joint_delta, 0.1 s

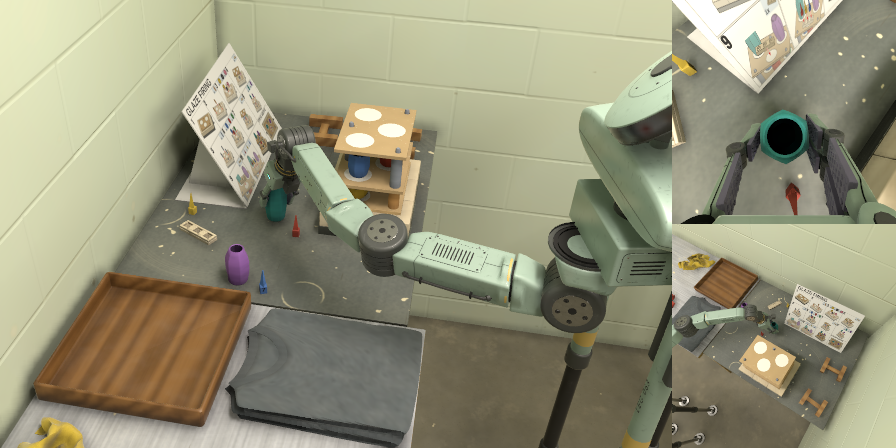R joints 23 86 75 48 106 71 -5, 750 -596 67, 19 -42 -89, -90 -43 1, 53. Torso joints 619. Base. Camera 758 1012 1158, -8 -80 -59, -100 8 3

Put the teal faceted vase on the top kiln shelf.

R505529490489486524504491
